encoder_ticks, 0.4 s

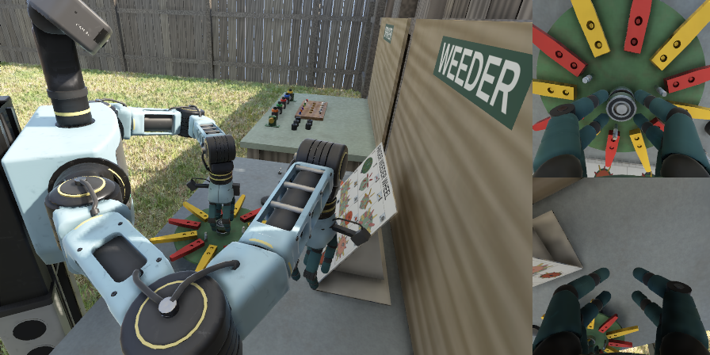R joints 89 76 -75 115 -86 102 7, 416 -331 198, 2 -1 -100, -84 -54 -1, 30, tips 19 -23 131, 19 23 131, -19 23 131, -19 -23 131. L joints 79 23 -85 117 -99 95 155, 346 13 97, 0 0 -100, 46 89 0, 33, tips 19 25 131, 19 -25 131, -19 -25 131, -19 26 131. Torso joints 677. Base. Camera 150 -698 619, 37 81 -46, 92 -40 3
3058,2911,1193,3359,1072,3211,2128,30,19,-23,131,19,23,131,-19,23,131,-19,-23,131,2943,2312,1079,3376,917,3130,3814,33,19,25,131,19,-25,131,-19,-25,131,-19,26,131,677,0,0,2048

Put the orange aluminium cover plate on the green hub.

3058,2912,1193,3359,1072,3210,2128,29,19,-23,131,19,23,131,-19,22,131,-19,-23,131,2959,2310,1099,3379,942,3148,3819,38,18,27,131,19,-27,131,-19,-27,131,-19,27,131,677,0,0,2048
